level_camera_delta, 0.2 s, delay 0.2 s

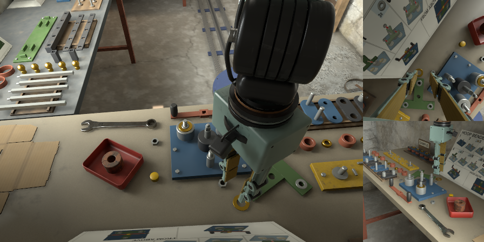R 99 486 239, 0 100 0, -50 0 87, 44. Camera 562, -4 76 65, 100 5 0

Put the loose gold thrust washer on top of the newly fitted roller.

R513510485500464500500
